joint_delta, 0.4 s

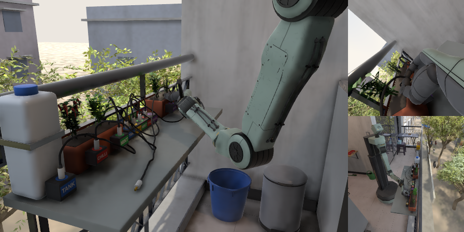R joints 18 13 89 -44 -24 130, 761 -263 97, 99 4 -10, 4 -100 0, 0, tips 24 47 128, 25 64 129, 8 51 85, -13 49 75. Torso joints 536. Base. Camera -155 613 371, 68 -68 -28, -70 -71 0

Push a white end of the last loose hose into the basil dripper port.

R501494506504501496500t502521487i504481487m500500493r500501496
